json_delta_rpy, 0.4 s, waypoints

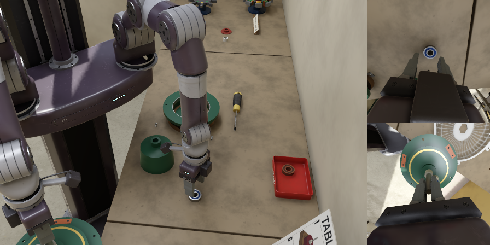R 439 -268 255, 0 0 -100, 100 -2 0, 16. L 401 157 53, -1 1 -100, 40 -92 -1, 51. Base. Camera 953 -281 944, -60 43 -67, 59 81 -1

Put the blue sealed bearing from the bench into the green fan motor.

{"right": {"position": {"x": 0.4, "y": 0.4, "z": 5.7}, "rotation": {"roll": -0.1, "pitch": 0.0, "yaw": 0.0}, "grip": 0.00}, "left": {"position": {"x": 3.3, "y": -0.7, "z": -35.0}, "rotation": {"roll": -0.1, "pitch": -0.1, "yaw": -0.1}}}
